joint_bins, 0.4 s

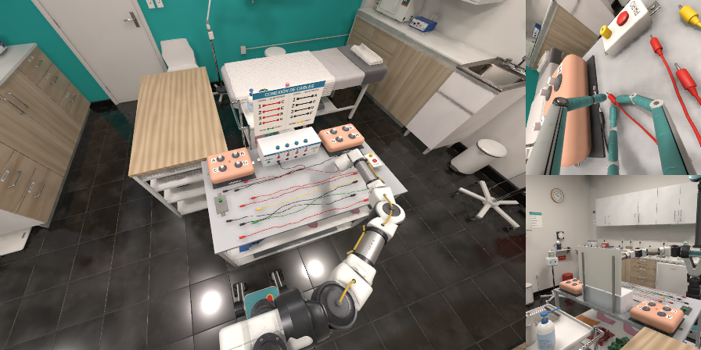R joints 90 65 -95 53 -130 47 63, 714 -782 19, 45 -62 -64, -38 52 -77, 19, tips 0 -22 200, 12 6 200, -11 6 200. Torso joints 258. Base. Camera 150 -31 969, 53 -14 -84, -27 -96 -1

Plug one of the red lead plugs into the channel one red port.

126 127 128 125 130 126 125 32 128 128 128 126 131 128 127 132 128 128 128 128 128
